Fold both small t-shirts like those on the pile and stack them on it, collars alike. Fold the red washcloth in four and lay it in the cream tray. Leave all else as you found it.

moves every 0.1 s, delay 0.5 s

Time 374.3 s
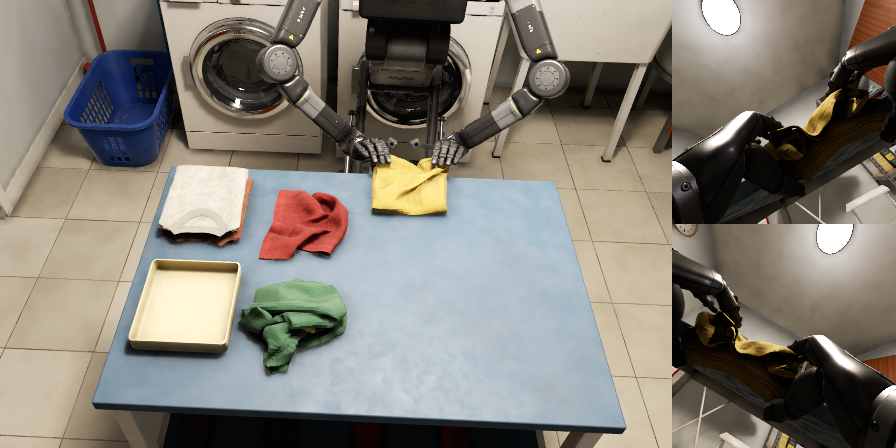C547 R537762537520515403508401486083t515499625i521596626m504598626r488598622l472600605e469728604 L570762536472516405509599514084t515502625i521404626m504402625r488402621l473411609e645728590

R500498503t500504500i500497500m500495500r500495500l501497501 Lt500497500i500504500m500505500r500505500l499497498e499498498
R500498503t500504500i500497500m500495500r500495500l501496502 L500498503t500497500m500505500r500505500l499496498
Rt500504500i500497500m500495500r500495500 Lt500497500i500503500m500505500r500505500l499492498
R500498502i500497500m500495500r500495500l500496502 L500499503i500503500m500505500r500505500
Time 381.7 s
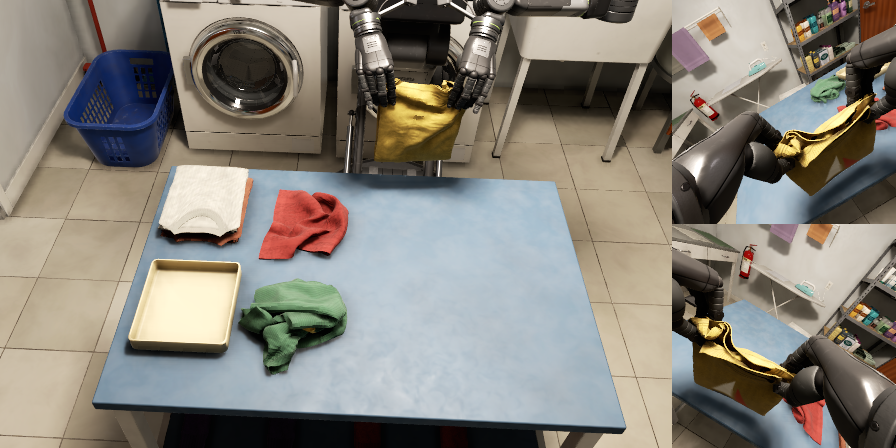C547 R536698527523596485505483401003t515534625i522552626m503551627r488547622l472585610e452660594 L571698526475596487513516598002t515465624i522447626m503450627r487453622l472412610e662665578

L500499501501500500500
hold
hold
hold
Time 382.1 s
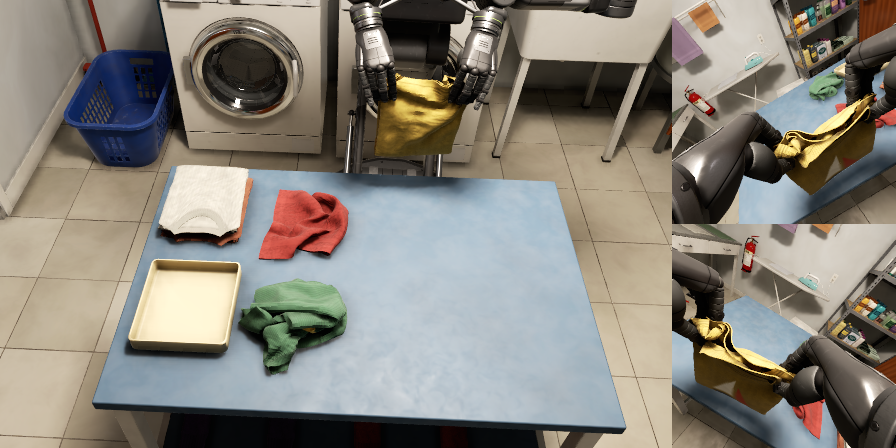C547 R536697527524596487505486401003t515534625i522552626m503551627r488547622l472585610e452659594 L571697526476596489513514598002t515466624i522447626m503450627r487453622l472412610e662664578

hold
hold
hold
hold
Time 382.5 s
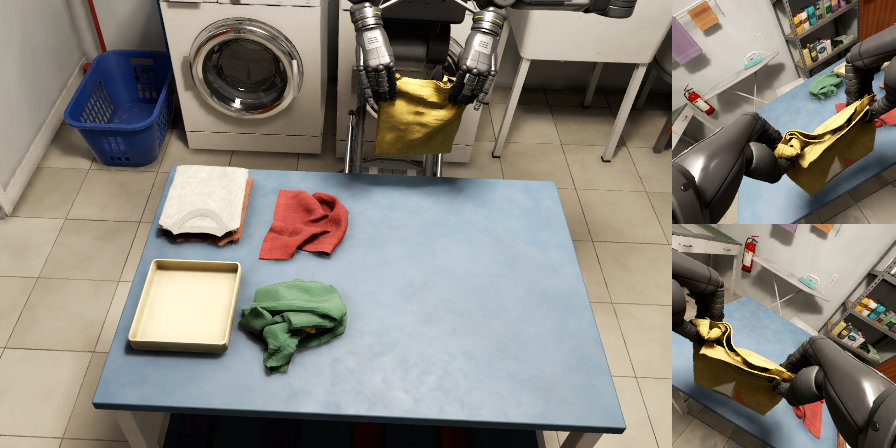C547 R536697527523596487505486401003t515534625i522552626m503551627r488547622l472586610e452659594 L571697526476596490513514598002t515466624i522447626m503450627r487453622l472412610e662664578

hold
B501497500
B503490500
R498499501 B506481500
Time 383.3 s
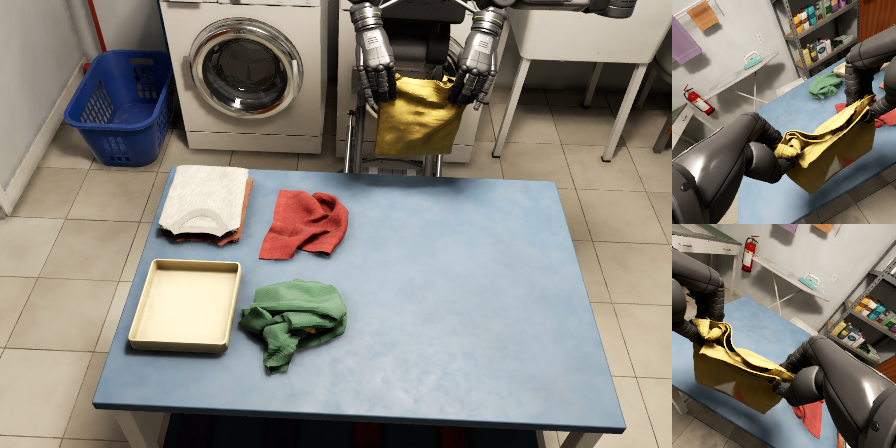C547 R535697527523596487505486401003t515534625i522552626m503551627r488547622l472586610e451659594 L569697526475596490513514598002t515466624i522447626m503450627r487453622l472412610e660664578

B517443498
B519438498
L499498502 B520436498
B520433498
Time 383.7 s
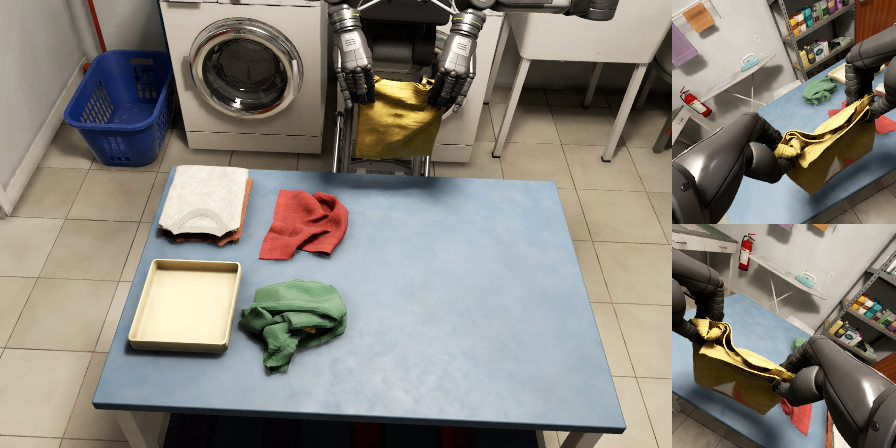C547 R516697524523596487504486401003t515534625i522552626m503551627r488547622l472586610e435659591 L551697522476596490513514598002t515466624i522447626m503450627r487453622l472412610e644663574

B520433498
B520433499
B520434499
B519438499
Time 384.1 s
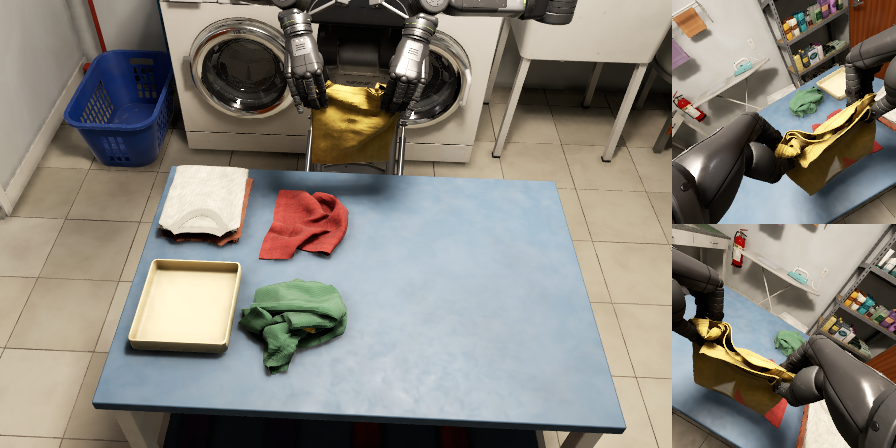C547 R492697519523596487504486401003t515534625i522552626m503551627r488547622l472586610e409659586 L527697517475596490514514598002t515466624i522447626m503450627r487453622l472412610e618664568

B518443498
B516448498
B514454499
B512461499
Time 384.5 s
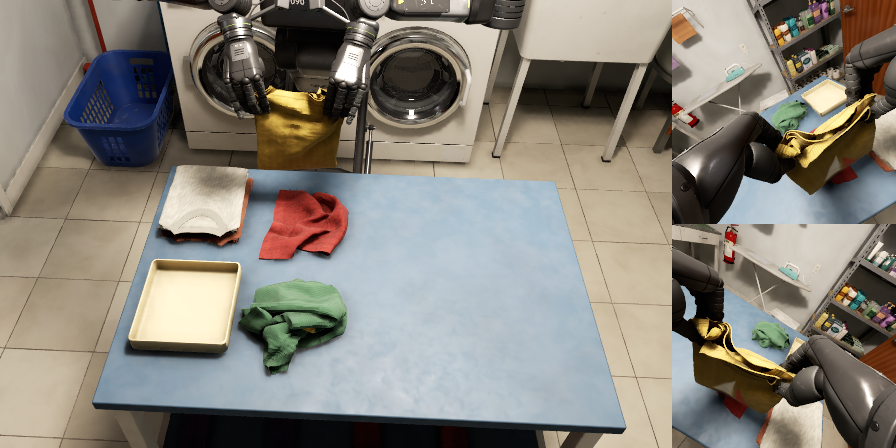C547 R462697514523596487503486401003t515534625i522552626m503551627r488547622l472586610e380659581 L497697512476596490514514598002t515466624i522447626m503450627r487453622l472412610e589663563

B509469499
B506479499
B504487500
hold
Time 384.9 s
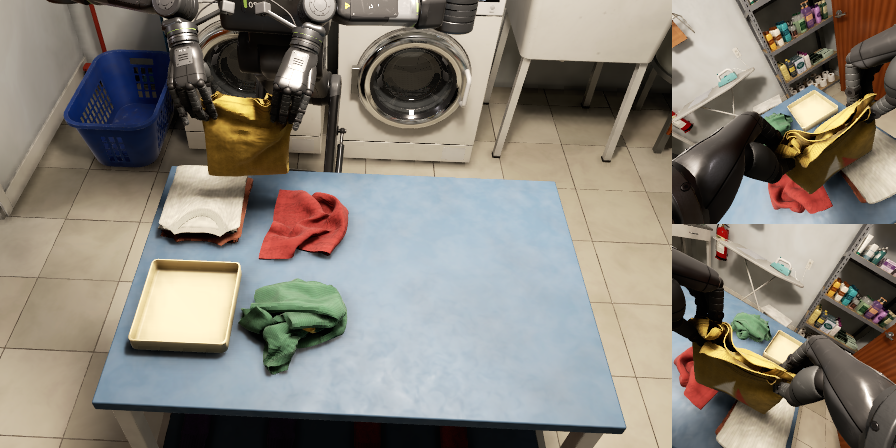C547 R438697509524596487503486401003t515534625i522552626m503551627r488547622l472586610e356659577 L473697507476597490515513598002t515466624i522447626m503450627r487453622l472412610e566663558

hold
hold
hold
hold
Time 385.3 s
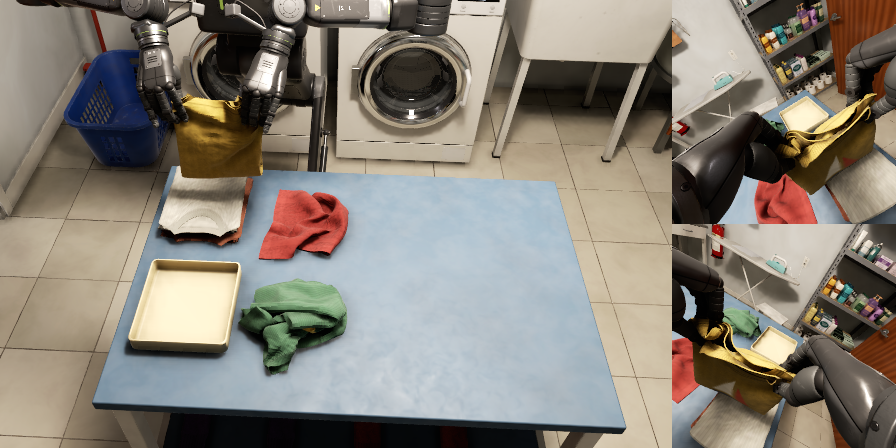C547 R428697508524596487503486401003t515534625i522552626m503551627r488547622l472586610e346659576 L462697505476597490515514598002t515466624i522447626m503450627r487453622l472412610e555663556

hold
hold
hold
R499499504 L499499504
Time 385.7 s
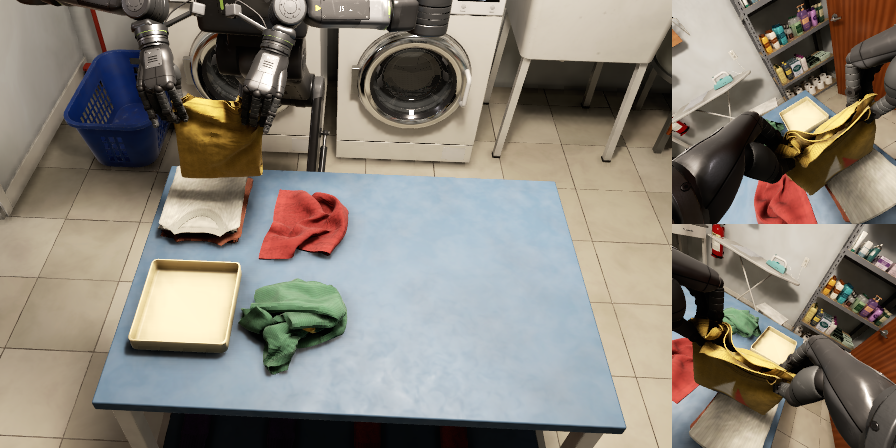C547 R428697508523596487503486401003t515534625i522552626m503551627r488547622l472586610e346659576 L463697505475596490515514598002t515466624i522447626m503450627r487453622l472412610e555663556

R497499506 L497499507
R494499510 L495499510
R492499512501499500500 L493499513500499500500
R491500515 L492500516501499500500
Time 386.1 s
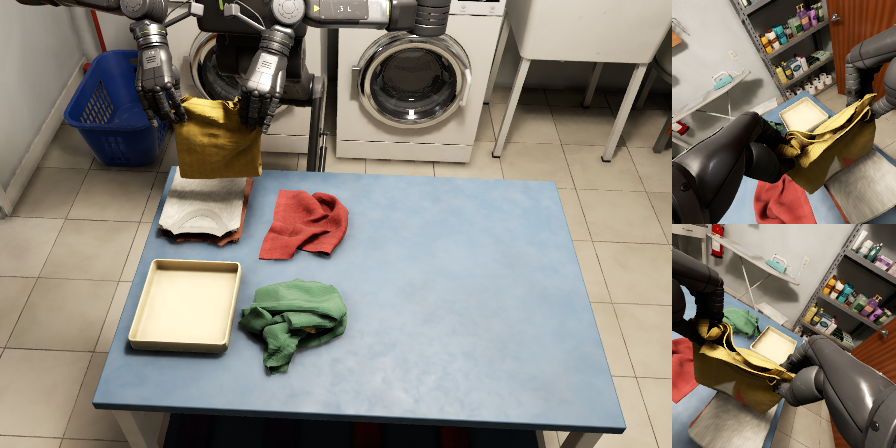C547 R428697507523596487503486401003t515534625i522552626m503551627r488547622l472586610e346659576 L463697505475596490515513598002t515466624i522447626m503450627r487453622l472412610e555663556

R490502518502499500500 L490501519
R489503520 L490503520502499500500
R489504520503500500500 L489504521503499500500
R490505519504499500500 L490506520504500499500
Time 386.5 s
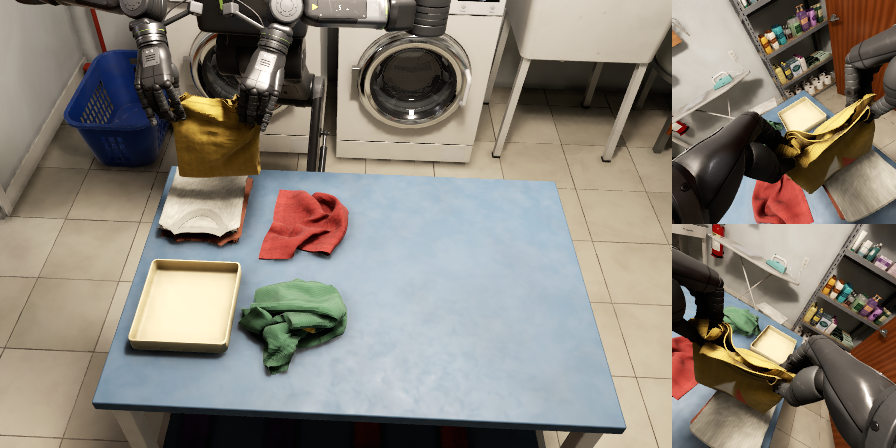C547 R426697510523596487503486401003t515534625i522552626m503551627r488547622l472586610e343659578 L461697508475596490514514598002t515466624i522447626m503450627r487453622l472412610e554663555

R490507519504499500500 L491507519504500499500
R491509519504499500500 L492508519504500500500
R492510518504500500500 L493510519504500500500
R494512517505500500500 L494512517505500500500e495500497
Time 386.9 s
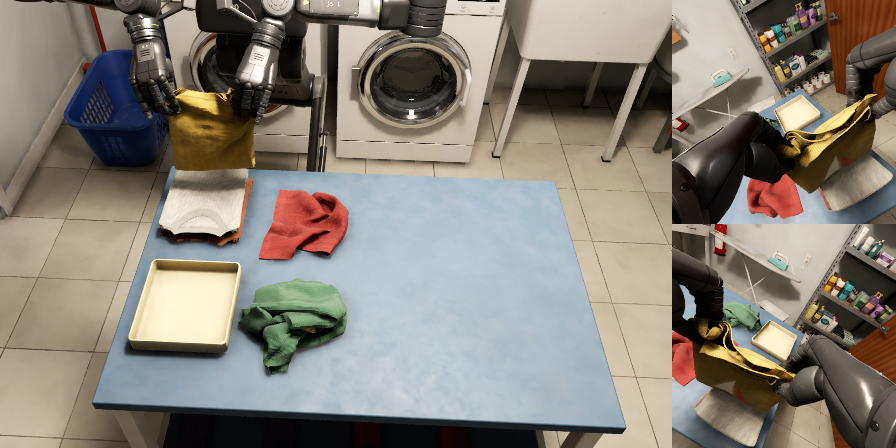C547 R422699517523597489504488401003t515534625i522552626m503551627r488547622l472586610e339660582 L457699516475597492513511599002t515466624i522447626m503450627r487453622l472412610e551663553

R496514514506500500500 L495515514506500500500
R497515509506500500500 L497515508506500500500
R499514503506500500500e500501499 L499514504505500499500
R500511500504500500500 L501511500504500500500
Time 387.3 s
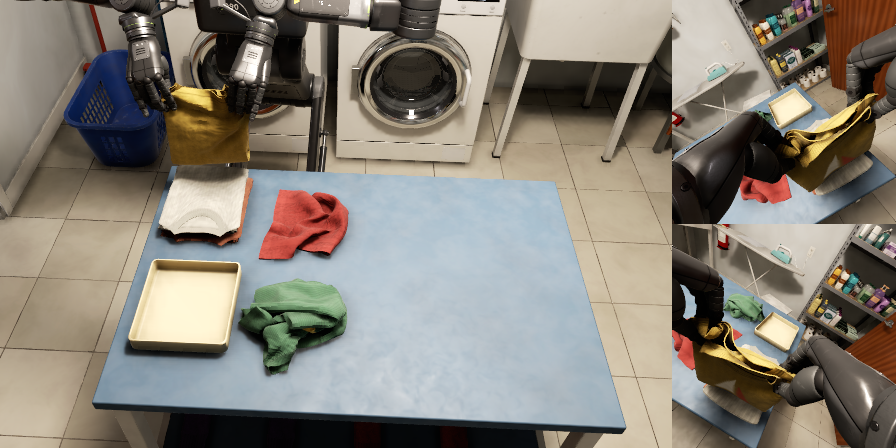C547 R419702524524597495505493400003t515534625i521552626m503551627r488547622l472586610e335662587 L454702523476597497513506599002t515466624i522447626m503450627r487453622l472412610e548664552

R501508498503500500500 L501508499503500500500
L501504499
hold
hold
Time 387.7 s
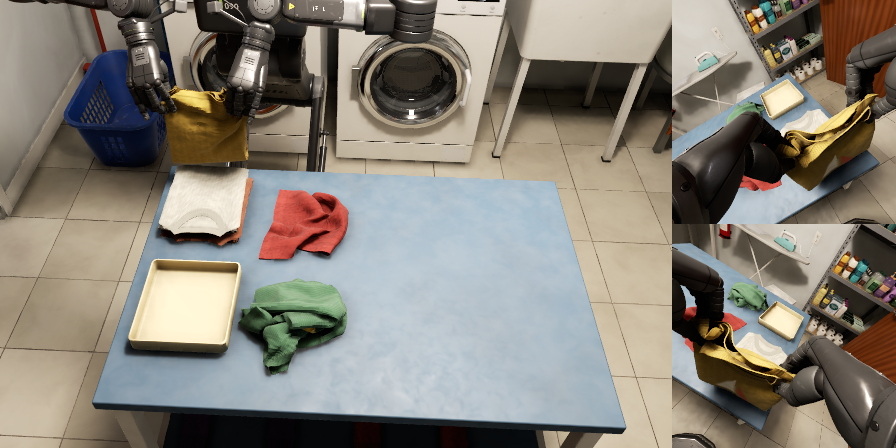C547 R417709528524597503505502400003t515533625i521552626m503551627r488547622l472586610e333664588 L452709527476597505513498599002t515466624i522447626m503450627r487453622l472412610e547665551

hold
R500499501
hold
R501499501 L502499501
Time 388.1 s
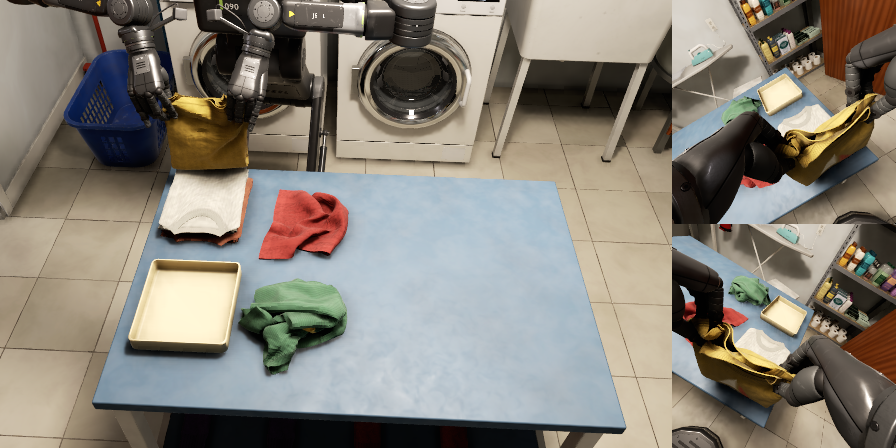C547 R417711528524597504505503400003t515533625i521552626m503551627r488547622l472586610e334664587 L452711526476597507513496599002t515466624i522447626m503450627r487453622l472412610e546666550

hold
hold
hold
hold
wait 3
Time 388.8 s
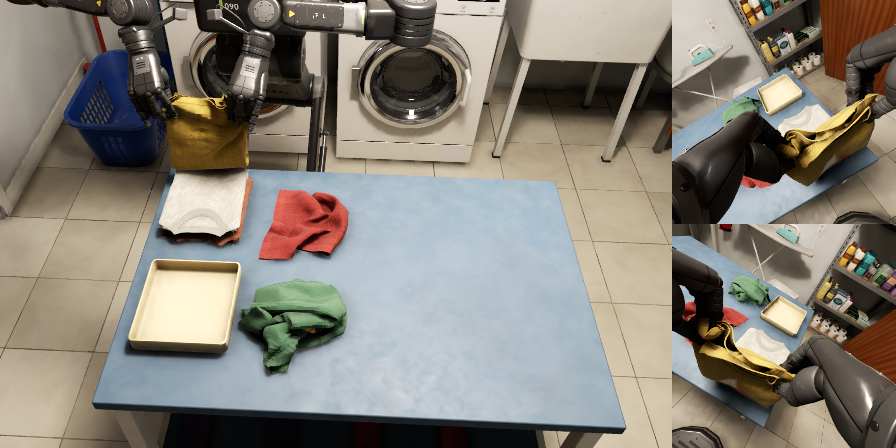C547 R417711528524597504505503400003t515533625i521552626m503551627r488547622l472586610e334664587 L452711526476597507513496599002t515466624i522447626m503450627r487453622l472412610e547666551

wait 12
R501499498502500500500 L501499498501500500500
R501500494503500500500 L502500494503500500500
R501501489505500500500 L502501489505500500500
R501502486507500500500 L502502486507500500500
R501504483508500500500 L501504483508500500500
R500506480508500499500 L500506480509500500500
R500508479508500499500 L499508479509501499500
R500508479508500500500 L499509479508500499500
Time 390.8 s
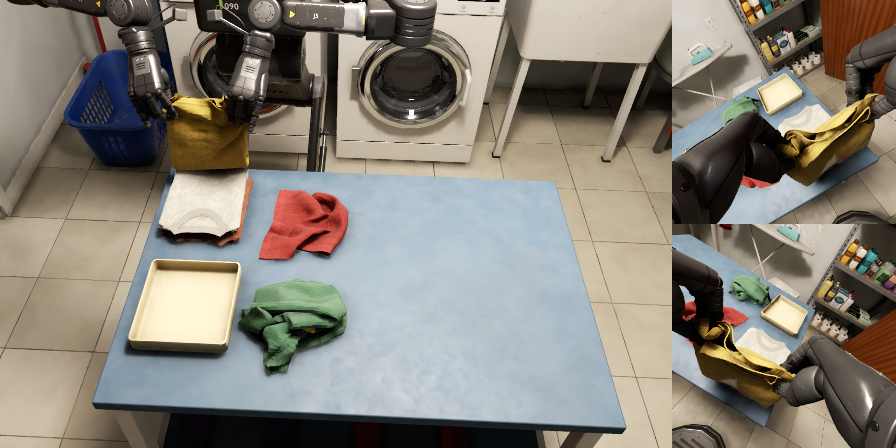C547 R417711526524597507505506400003t515533625i521552626m503551627r488547622l472586610e335664585 L453711525476597509513494599002t515466624i522447626m503450627r487453622l472412610e547667551

R500510480509500500500 L500510480508500500500
R500511481509500500500 L500511481508500500500
R499513481509500500500 L501513481509500500500
R499514482508500500500e517505485 L500514482509500500500
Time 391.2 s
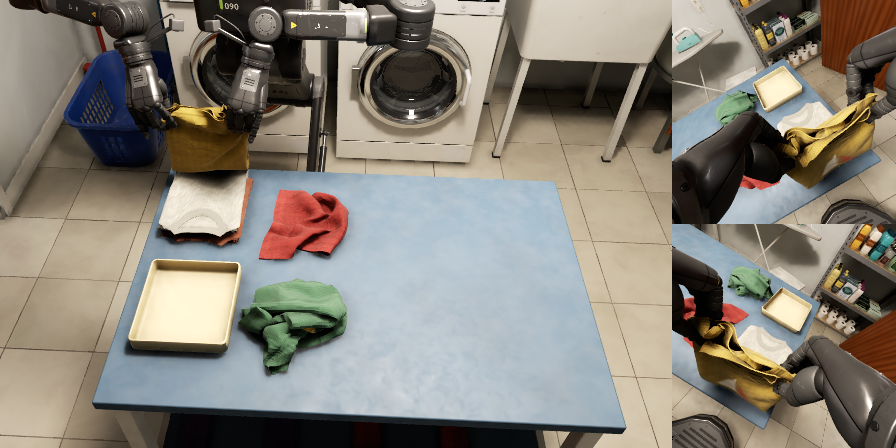C547 R418713519525595517505516401003t515533625i521552626m503551627r488547622l472586610e339665580 L453713518477595520513483598002t515466624i522447626m503451627r487453622l472412610e545669549

R499514482508500500500e518505485 L500515482509500500500
R499515483508500500500e519507485 L500515483508500500500e486505495
R500516484508500500500e520509485 L500515483508500499500
R500516484508500500500 L500515484507500499500
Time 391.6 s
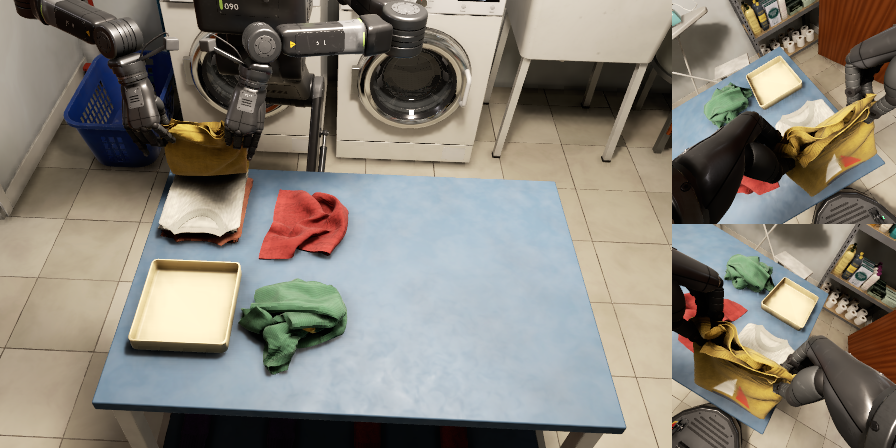C547 R417717512525592529505528404003t515533625i521552626m503551627r488547622l472586610e346668574 L452717510477593530513472595002t515466624i522447626m503451627r487453622l472412610e540672547

R500516484508500500500 L500516485507500499500
R499516485508500500500 L500516485507500500500
R500516485507501500500 L500517485507500500500
R499517486506501500500 L500518486507500500500
